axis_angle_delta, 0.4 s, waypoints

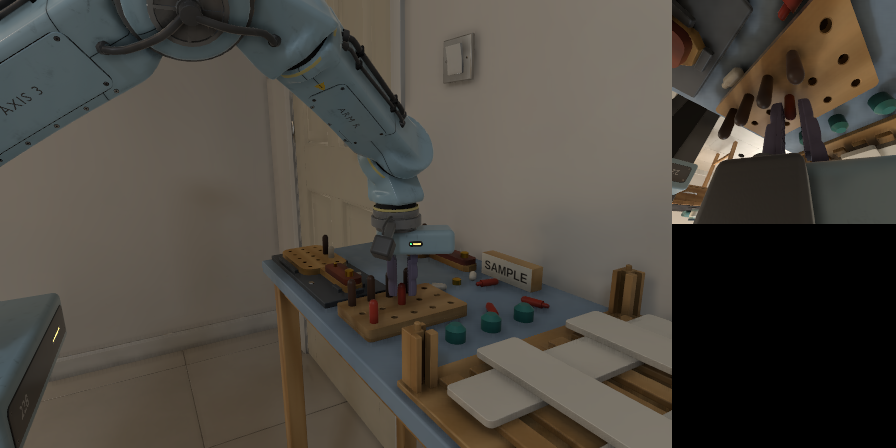R 646 -52 45, 0 -1 -100, 88 -48 1, 15. Base. Camera 342 -554 278, 38 90 -23, 92 -40 -4

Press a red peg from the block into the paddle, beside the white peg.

position: 0.0 0.0 0.1; gripper: 0.0
base: 0.0 0.0 0.0
